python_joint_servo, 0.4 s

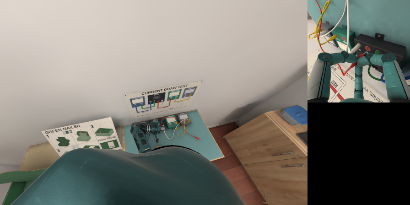R joints -58 6 75 -66 -106 -37, 408 167 78, 64 -19 -74, -14 92 -36, 5, tips 0 -13 137, 4 3 131, -12 7 137. Torso joints 802. Base. Head 31 54. Camera 92 38 887, 50 30 -81, 52 -85 0
arm.servo_j([-1.020, 0.107, 1.306, -1.157, -1.842, -0.651])
arm.gripper.move(0.005)
arm.move_thumb(0.000, -0.013, 0.137)
arm.move_index(0.004, 0.003, 0.131)
arm.move_middle(-0.012, 0.007, 0.137)
torso.move(0.802)
base.move(0.000, 0.000, 0.000)
head.move(0.549, 0.949)

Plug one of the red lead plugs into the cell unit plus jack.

arm.servo_j([-1.029, 0.086, 1.314, -1.147, -1.837, -0.617])
arm.gripper.move(0.000)
arm.move_thumb(0.000, -0.005, 0.131)
arm.move_index(0.002, 0.001, 0.130)
arm.move_middle(-0.002, 0.001, 0.129)
head.move(0.548, 0.949)
